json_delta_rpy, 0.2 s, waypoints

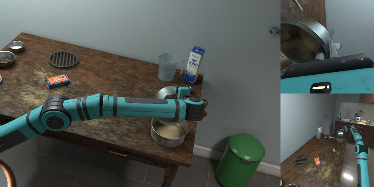R 1009 -311 253, 31 89 -34, 12 32 94, 14. Camera 140 -1178 1172, 48 62 -62, 84 -52 13

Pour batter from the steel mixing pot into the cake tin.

{"arm": {"position": {"x": 1.3, "y": 4.7, "z": -1.3}, "rotation": {"roll": -1.9, "pitch": 0.7, "yaw": 0.0}, "grip": 0.00}}
